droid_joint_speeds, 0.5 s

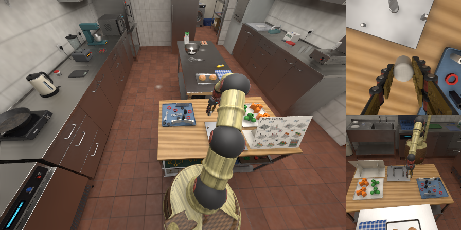R joints 42 36 23 74 1 46 -39, 540 -457 963, 1 0 -100, 6 100 0, 33. Torso joints 306. Base. Camera 48 153 1792, 57 -26 -78, -42 -91 0

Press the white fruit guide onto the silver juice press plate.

[0.31, 0.06, 0.00, -0.05, 0.00, -0.01, -0.29, 1.00, 0.000, 0.000, 0.000, 0.000]
